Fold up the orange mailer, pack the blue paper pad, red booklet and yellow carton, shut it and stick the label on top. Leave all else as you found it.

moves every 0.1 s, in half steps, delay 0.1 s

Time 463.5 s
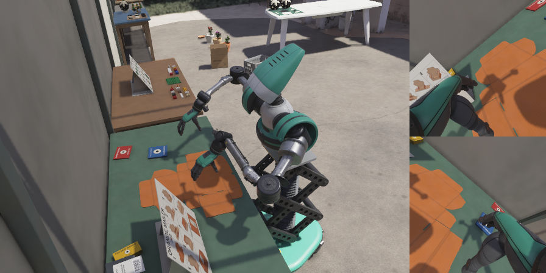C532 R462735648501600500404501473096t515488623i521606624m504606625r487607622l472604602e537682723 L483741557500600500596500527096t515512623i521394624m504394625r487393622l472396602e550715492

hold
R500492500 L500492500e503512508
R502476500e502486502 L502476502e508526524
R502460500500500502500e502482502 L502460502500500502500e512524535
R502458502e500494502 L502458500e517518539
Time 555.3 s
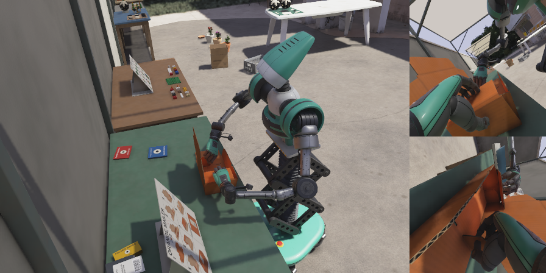C532 R483771618442580485521497402000t516534607i520548606m506545563r490543556l478542550e543725722 L505761567489575565519565427060t515492624i521418626m504415625r487419621l473418611e594740518

L496518504477500490500t501491500i500503500m500501500l499492498
L496518502477500490500
L496520504477502490500i500503500r500501501
L496522504479502487500r500501501e485484485
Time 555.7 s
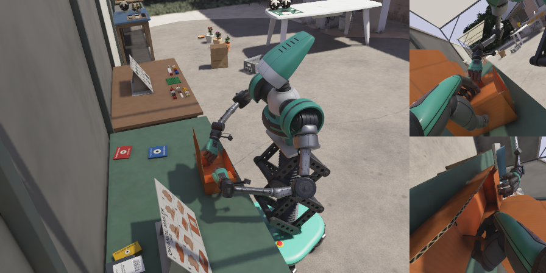C532 R483771618442580486521498402000t516534607i520548606m506545563r490543556l478542550e543725722 L504763567494585553523552418054t516486625i522419626m504415625r488419621l472410609e591737515

L498526502481500485500e485486489
L500530500483500481500r500501500e484492495
L500536500484502479500r500501500
L500540500484502477500r500501500
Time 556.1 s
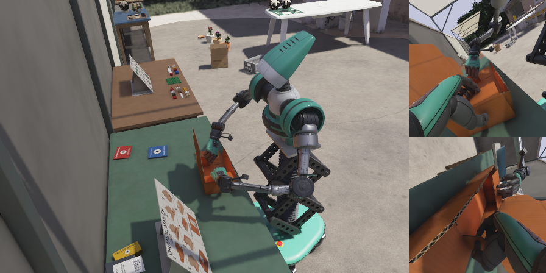C532 R483771619442580485521498402000t516534607i520548607m506545563r490543556l478542550e543724722 L504763567501589545525543413053t516484625i522418626m505413624r488415621l472410609e588734513

R500518500 L500544500484502477500r500501501
R496516498 L502548500482502475500m499505501
R494514498 L504552500480502473500r499502501
R494504500500500500500 L494504500502500504500r499502501
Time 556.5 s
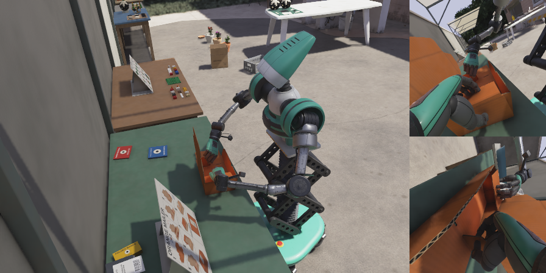C532 R483771618442580486521498402000t516534607i520548607m506545563r490543556l478542550e543725721 L504763567509591541527538411055t516484624i522416626m505410623r489410621l472410609e584733513

L492504499500500500500r499503501
hold
L498506498t500497499i499505499m499506500r500501500
hold
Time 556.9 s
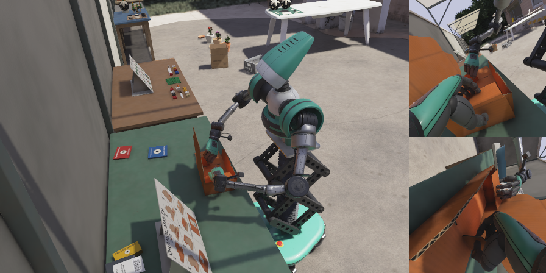C532 R483771619442580486521497402000t516534607i520548607m506545563r490543556l478542550e543725722 L503762567509590543527539412052t516484624i521420626m505413625r488413621l472410609e584733513

hold
Lr500501500
L502506500496496502500t500499500i500502500
R496506498 L504504502493492513500t499502500i500499500m500505500r500502500l500501500
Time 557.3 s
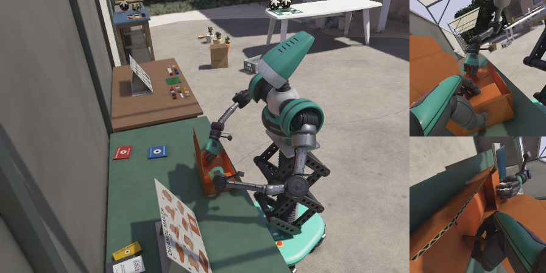C532 R483771619442580485521497402000t516534607i520548607m506545563r490543556l478542550e543724722 L503762567509590542527538412050t516483624i521422625m504414625r488414621l472410609e583733513

R496508498 L506504504491488519500t499505501i500497501m500504501r500503500l500504500
R496510500 L508502503493482519500t500505500i500496500l499502500
R496512500 L510500503497478514500t500505500i500496500l500501500
L512502501498474506500t500502500l500502500
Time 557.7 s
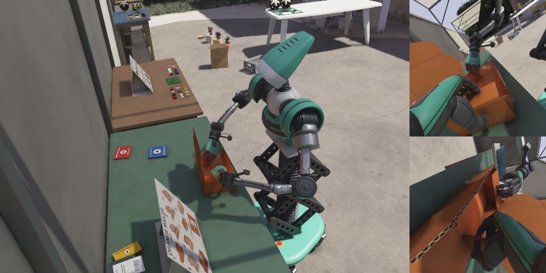C532 R483771618442580485521497402000t516534607i520548607m506545563r490543556l478542550e543725722 L504762567493592538531538413056t515487624i521419625m504415626r488416621l472413609e591733511

L512502501502472500500i500499500m500504499
L512500501504470500500
L512502499504470500500m500505499
L512502499504472500500
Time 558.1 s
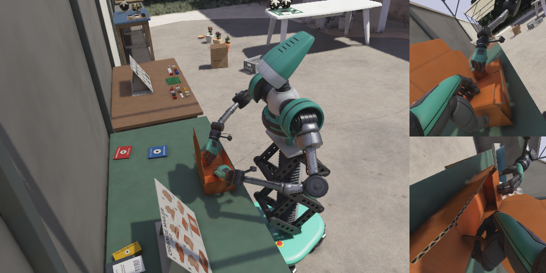C532 R483771618442580485521497402000t516534607i520548607m506545563r490543556l478542550e543725721 L506761568484591537549540422057t515489624i521417625m504416625r488417621l472415609e602732509

L512500501502472498500m499504500
L512500501502470498500
L510502499502470498500
L510502499502472498500
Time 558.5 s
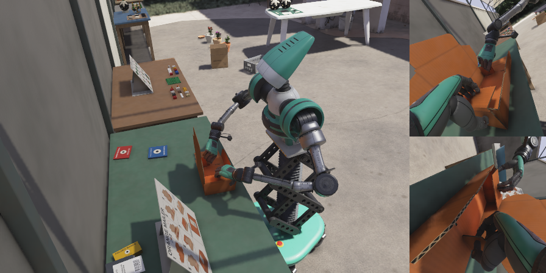C532 R483771618442580485521497402000t516534607i520548607m506545563r490543556l478542550e543725721 L509761567476591534564541436057t514489624i521417625m504417625r488417621l472415609e612729508

L510502499502472498500
L510502499502472498500t502499500m500504499
L508502499502478498500m500505499
L504502500500488498500
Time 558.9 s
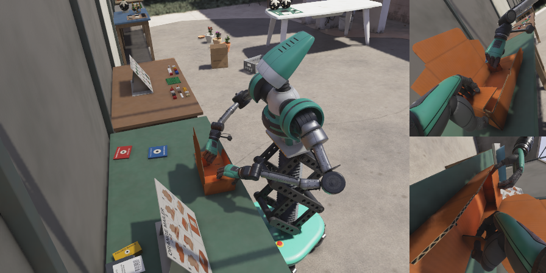C532 R482771618442580485521497402000t516534607i520548607m506545563r490543556l478542550e543725721 L511761567470591530576542451058t513489624i521417625m504417625r488417621l472415609e620727509

Lt503499500
hold
Lt504499500
L500504500500498498500t504505500i500495500m500498500r500494500l500494500
L502500502498492494500t504512500i500489500m500491500r500489500l500489498
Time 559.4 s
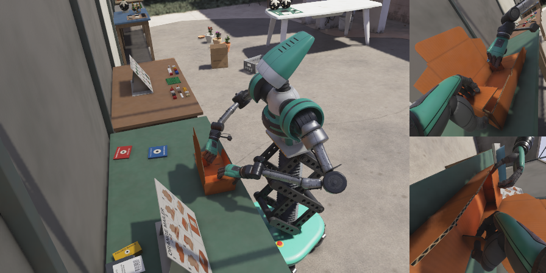C532 R482771618442580485521497402000t516534607i520548607m506545563r490543556l478542550e543725721 L511761567469591529578541453057t514490624i521417625m504417625r488417621l472415609e622728510

L502498502495488490500t504518500i500486500m501485500r500487500l500488496
L502498502495488490500t502515499m501485500r500491500
L502500502495490490500t498505500m501488500r500495500
L502502502495490492500t497498500m500493500
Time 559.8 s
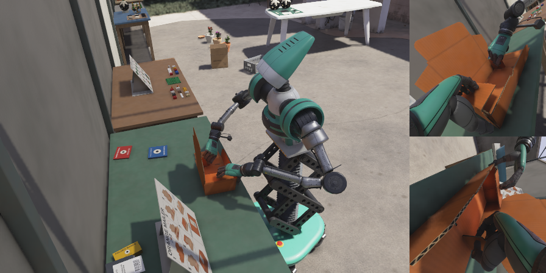C532 R482771618442580485521497402000t516534607i520548607m506545563r490543556l478542550e543725721 L512760567472593525583536458088t518506624i521403625m505403625r488404622l473405607e623731513

L502502502495488492500
L502502504497486492500m499500500
L502500506498486494500m499503500
L502502506498484496500m499505500
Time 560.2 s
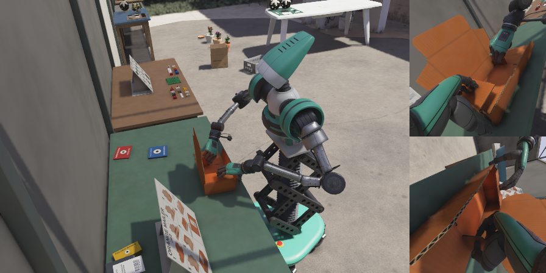C532 R482771618442580485521497402000t516534607i520548607m506545563r490543556l478542550e543725721 L513761568475595520588531464090t515504624i521402625m505396625r488401622l473404606e623735517

L502502506498482496500m499506500
L501502508500480496500m499506500
L499502508500482498500m499507501
L497504508500484498500m500507501
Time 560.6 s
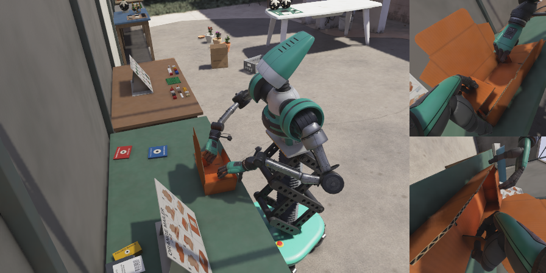C532 R482771618442580485521497402000t516534607i520548607m506545563r490543556l478542550e543725721 L514760569475595516593528476089t515504624i521402625m504398624r488401622l472403606e625740525

L496504506500486498500m500508501
L496504506500488498500
L498504504500490498500m499508501
Lm499508501
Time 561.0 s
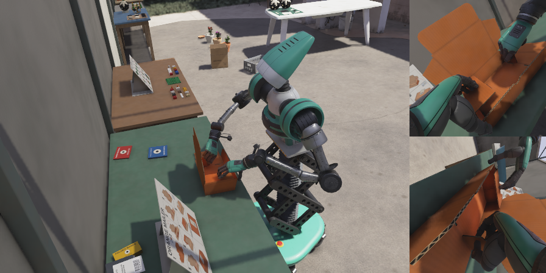C532 R482771618442580485521497402000t516534607i520548607m506545563r490543556l478542550e543725721 L513760570473595513595528486088t515504624i521402625m504400625r488402622l472403606e626743532

Lm499508501
hold
Lm499508501
L496504500500500500500t500494500i500507500m500508500r500506500l500505502
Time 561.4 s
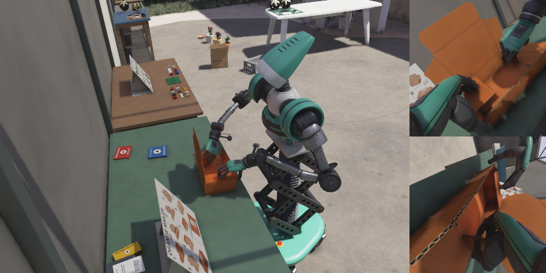C532 R482771618442580485521497402000t516534607i520548607m506545563r490543556l478542550e543725721 L514760571473595512595529488087t515504624i521402625m504401625r488402622l472403606e626744534

L494504500t500489500i500511500m500512500r500511500
L492504501500502502500t500495501i500503501m500501500r500506500l500503501
L492504499500504504500t500482501i500507501m500505500r500503500l499500500
L492504499500506504500t502468498i500513501m500506500l500498500
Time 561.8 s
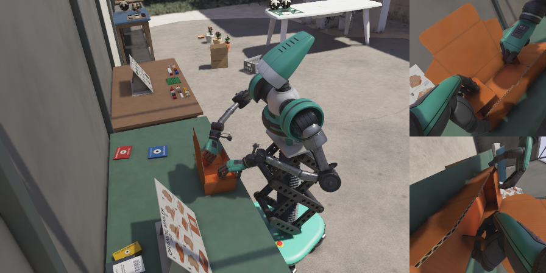C532 R482771618442580485521497402000t516534607i520548607m506545563r490543556l478542550e543725721 L513760571471595512594531488076t515499625i521409626m504406625r488409622l473410609e626744534

L492504499500506504500t502460494i499519499m500510499
L492502499502506506500m500509500
L494502498502506506500t502475491i500519495m500520498r500505500l500504501
L494502498500506502500t501491497i500513497m500516499r500511500l500510501
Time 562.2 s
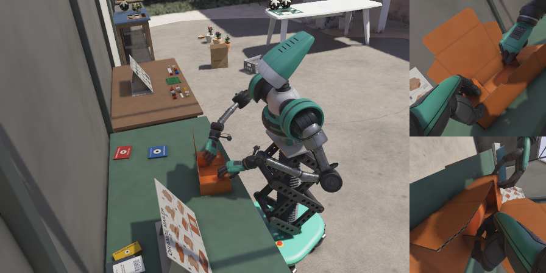C532 R482771618442580485521497402000t516534607i520548607m506545563r490543556l478542550e543725721 L511760571467593514592535484028t516464621i520427625m504415625r488410622l473408608e627743532

L496502498500504498500t500501500i500506499r500515500l500515501
L496502500500504496500t499506503r500517500l500517500
L498504500500504494500t499507503i500497502m500504501r500515500l500514500
L498506500499504492500t499507503
